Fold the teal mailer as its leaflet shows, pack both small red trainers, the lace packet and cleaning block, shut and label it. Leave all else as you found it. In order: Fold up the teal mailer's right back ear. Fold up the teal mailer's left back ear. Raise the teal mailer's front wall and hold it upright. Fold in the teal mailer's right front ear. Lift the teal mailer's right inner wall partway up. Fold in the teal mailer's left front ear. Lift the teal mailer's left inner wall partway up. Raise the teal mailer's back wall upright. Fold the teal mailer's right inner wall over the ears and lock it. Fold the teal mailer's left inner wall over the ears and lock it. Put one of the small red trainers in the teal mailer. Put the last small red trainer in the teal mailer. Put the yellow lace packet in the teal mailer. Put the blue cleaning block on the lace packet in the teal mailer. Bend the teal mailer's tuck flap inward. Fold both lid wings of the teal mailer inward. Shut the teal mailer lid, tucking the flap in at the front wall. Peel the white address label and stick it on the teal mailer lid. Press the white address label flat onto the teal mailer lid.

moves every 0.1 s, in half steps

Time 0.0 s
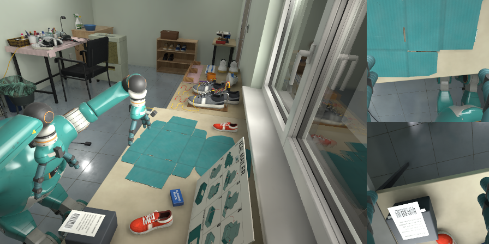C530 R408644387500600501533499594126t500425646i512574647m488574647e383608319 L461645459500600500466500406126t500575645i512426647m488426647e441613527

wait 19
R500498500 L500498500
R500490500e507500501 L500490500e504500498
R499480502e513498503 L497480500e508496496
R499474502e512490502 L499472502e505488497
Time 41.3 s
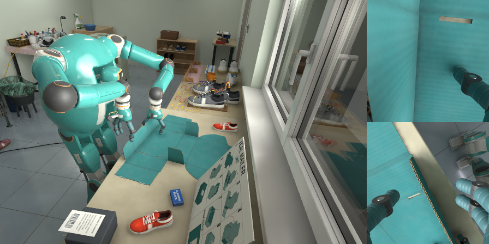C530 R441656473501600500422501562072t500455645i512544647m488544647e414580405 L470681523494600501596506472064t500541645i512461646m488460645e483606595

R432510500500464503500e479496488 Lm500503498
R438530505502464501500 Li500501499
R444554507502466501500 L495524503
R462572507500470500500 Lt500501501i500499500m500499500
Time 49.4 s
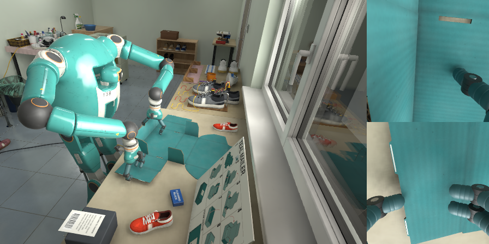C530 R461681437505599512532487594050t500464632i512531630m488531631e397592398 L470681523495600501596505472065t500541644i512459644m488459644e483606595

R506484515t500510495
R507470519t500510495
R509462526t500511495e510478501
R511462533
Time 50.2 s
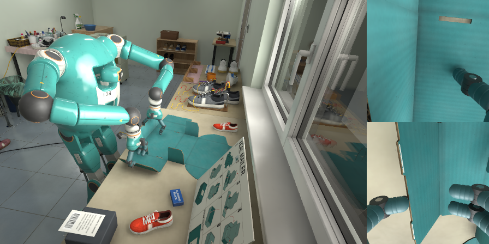C530 R462669443505599512532487594042t500472627i512531630m488531631e399586398 L470681523495600501596505472065t500541644i512459644m488459644e483606595

R483556449t500503501
R488580453t500495502
R496574480t500493502
R506548508
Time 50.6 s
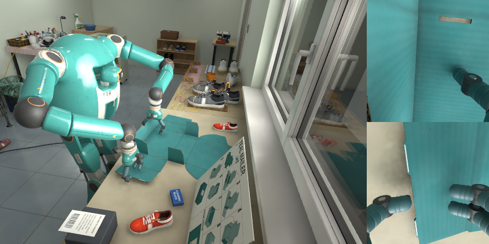C530 R459683434505599513532486594043t500471629i512531630m488531631e396592398 L470681523495600501596505472065t500541644i512459644m488459644e483606595

R512516526t500496501
R513492532
R512472529
R512458523
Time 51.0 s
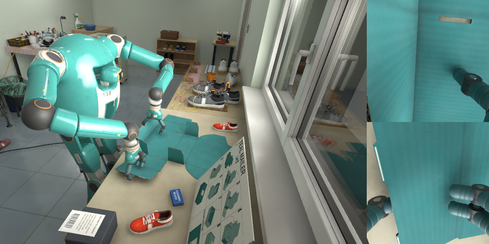C530 R461682441505599513532486594047t500468630i512531630m488531631e399593399 L470681523495600501596505472065t500541644i512459644m488459644e483606595

R511444525e513470500
R514434533e517466501
R516428543t500501499e522468505
R520424551
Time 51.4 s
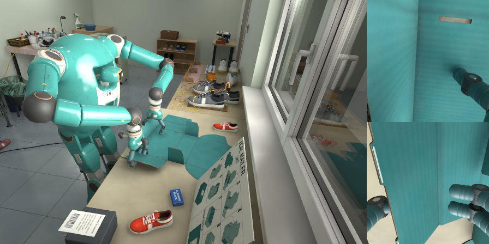C530 R464668447505599513532486594047t500467630i512531630m488531631e402586399 L470681523495600501596505472065t500541644i512459644m488459644e483606595

R525426560
R526434569
R529444577506500500500
R532452582510500498500t500502500
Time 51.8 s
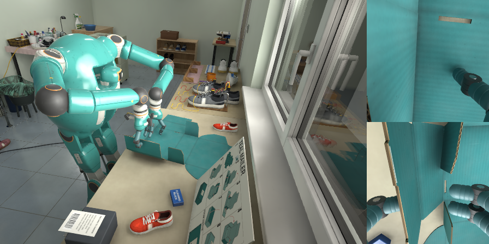C530 R469653462505599515532484593047t500467629i512531630m488531631e411582403 L470681523495600501596505472065t500541644i512459644m488459644e483606595

R534468584510500498500
R534480587511500496500e553504537
R534498587515500494500e544514535
R532514582522500493500e534530528
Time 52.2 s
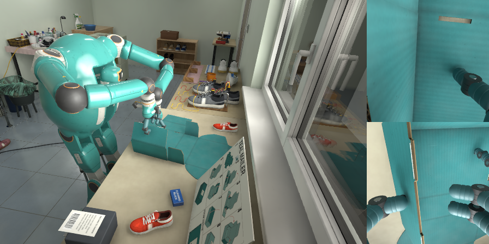C530 R475648481508597523531476592046t500468629i512531630m488531631e422583411 L470681523495600501596505472065t500541644i512459644m488459644e483606595

R527532570525500492500e516546519
R520540551524500494500e502546510
R510498519511500496500
R499458492494500500500
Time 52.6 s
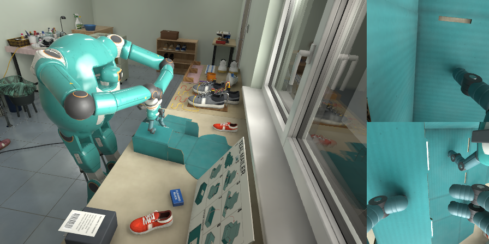C530 R479652492512592536530462587046t500469629i512531630m488531631e424590413 L470681523495600501596505472065t500541644i512459644m488458644e483606595

R499458486490500502500
Rt500500499
R503502497
Rt500499500
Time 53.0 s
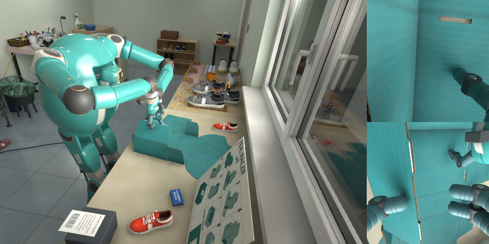C530 R478646490511594532531466589046t500468629i512531630m488531631e424586413 L470681523495600501596505472065t500541644i512459644m488458644e483606595

hold
hold
hold
R504502498
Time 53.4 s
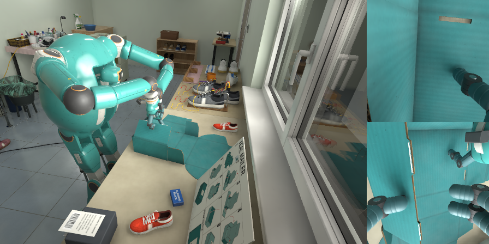C530 R479646490511594532531466589046t500468629i512531630m488531631e424586413 L470681523495600501596505472065t500541644i512459644m488458644e483606595

Rt500500501
hold
Rt500500501
hold
R503490497496500502500
R502468491488500505500t500500501
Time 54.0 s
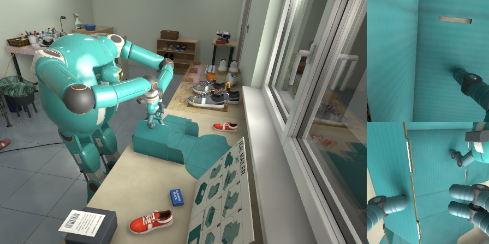C530 R478644490510595530531468590047t500468630i512531630m488531631e425585413 L470681523495600501596505472065t500541644i512459644m488458644e483606595

R499464492479494506500t500496507i500507510m500508509
R492486494476482506500t500488516i500512516m500513515
R487506494474474506500t500483517m500511514
R485512493475472505500t500487511i500505507
